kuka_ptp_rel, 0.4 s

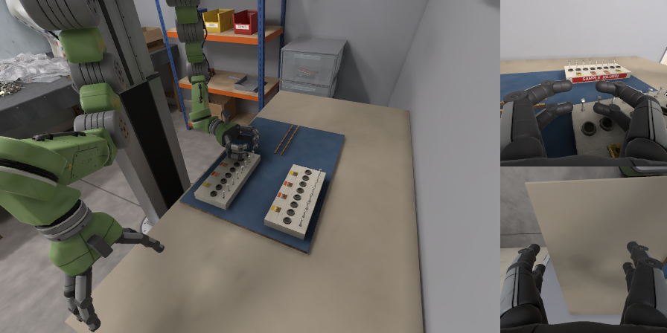R joints 47 -7 53 73 66 -145 -76, 403 -502 91, 18 0 -98, 0 100 0, 126, tips 18 -74 147, 18 74 147, -18 74 147, -18 -74 147. L joints -54 -35 20 98 79 46 -8, 437 -20 71, 96 -24 -11, -24 -97 0, 30, tips 18 23 131, 18 -23 131, -18 -23 131, -18 23 131. Torso joints 695. Base. Camera 708 -557 516, -35 67 -66, 90 44 -3

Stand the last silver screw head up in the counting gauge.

L: PTP_REL {A1 -3.50, A2 -9.80, A3 7.35, A4 10.92, A5 7.69, A6 5.13, A7 -13.56}
